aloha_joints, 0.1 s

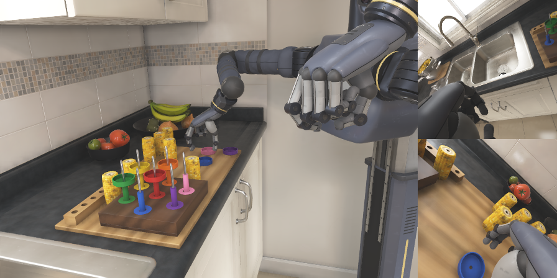R joints 91 58 -104 135 -134 91 -72, 448 -238 73, 0 0 -100, 88 -47 0, 62, tips 16 8 125, 24 85 125, 6 85 126, -10 41 66, -21 39 60. L joints 115 89 -81 108 94 -86 11, 440 440 307, 0 0 -100, -99 17 0, 6, tips 17 -32 106, 18 -63 108, 7 -43 74, -10 -40 66, -22 -39 60. Torso joints 731. Base. Camera 684 791 437, -23 -92 -31, -96 26 -6
[2.001, 1.555, -1.407, 1.888, 1.648, -1.496, 0.191, 0.07, 0.017, -0.032, 0.106, 0.018, -0.063, 0.108, 0.007, -0.043, 0.074, -0.010, -0.040, 0.066, -0.022, -0.039, 0.060, 1.596, 1.018, -1.807, 2.350, -2.335, 1.592, -1.261, 0.64, 0.016, 0.008, 0.125, 0.024, 0.085, 0.125, 0.006, 0.085, 0.126, -0.010, 0.041, 0.066, -0.021, 0.039, 0.060, 0.731, 0.000, 0.000, 0.000]

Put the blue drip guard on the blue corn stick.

[2.002, 1.555, -1.407, 1.889, 1.648, -1.497, 0.191, 0.07, 0.017, -0.032, 0.106, 0.018, -0.062, 0.108, 0.007, -0.044, 0.073, -0.010, -0.040, 0.066, -0.022, -0.040, 0.059, 1.530, 1.010, -1.847, 2.332, -2.425, 1.560, -1.227, 0.65, 0.016, 0.008, 0.125, 0.024, 0.085, 0.125, 0.006, 0.085, 0.126, -0.010, 0.041, 0.066, -0.021, 0.039, 0.060, 0.731, 0.000, 0.000, 0.000]
